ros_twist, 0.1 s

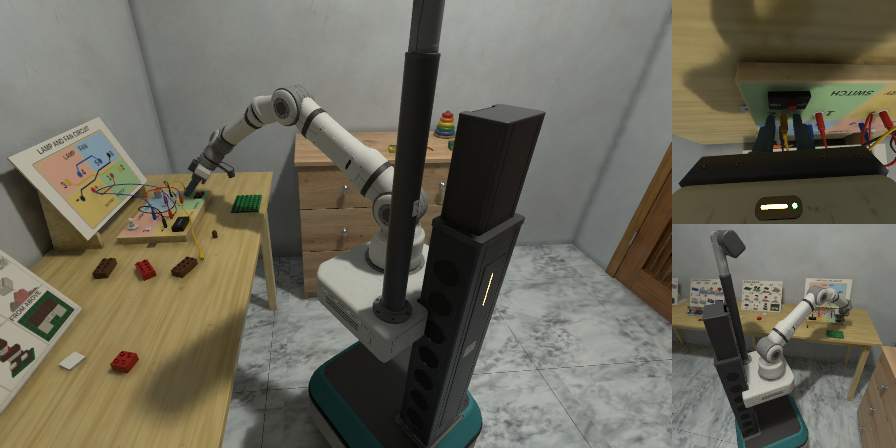R 765 339 47, 27 59 -77, -91 42 0, 26. Base. Camera -446 601 567, 68 -53 -51, -61 -79 0

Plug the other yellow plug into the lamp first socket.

twist: {linear: {x: -0.016, y: -0.026, z: 0.046}, angular: {x: 0.00, y: 0.00, z: 0.00}}
gripper: {position: 0.026}
cmd_vel: {linear: {x: 0.000, y: 0.000}, angular: {z: 0.00}}
